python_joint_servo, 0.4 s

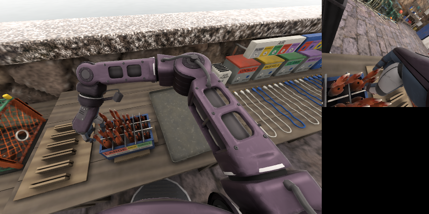R joints 100 -9 -94 82 135 -70 -67, 299 210 176, -3 -2 -100, -87 49 1, 17, tips 13 18 105, 12 59 105, 6 37 54, -8 35 48, -18 35 44. Torso joints 637. Base. Head -1 50. Camera 128 -2 522, 64 -2 -77, -3 -100 0
arm.servo_j([1.739, -0.163, -1.636, 1.424, 2.365, -1.230, -1.170])
arm.gripper.move(0.017)
arm.move_thumb(0.013, 0.018, 0.105)
arm.move_index(0.012, 0.059, 0.105)
arm.move_middle(0.006, 0.037, 0.054)
arm.move_ring(-0.008, 0.035, 0.048)
arm.move_little(-0.018, 0.035, 0.044)
torso.move(0.637)
base.move(0.000, 0.000, 0.000)
head.move(-0.026, 0.872)

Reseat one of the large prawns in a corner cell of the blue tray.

arm.servo_j([1.749, -0.162, -1.629, 1.424, 2.371, -1.236, -1.166])
arm.gripper.move(0.002)
arm.move_thumb(0.013, 0.027, 0.103)
arm.move_index(0.013, 0.051, 0.103)
arm.move_ring(-0.008, 0.035, 0.049)
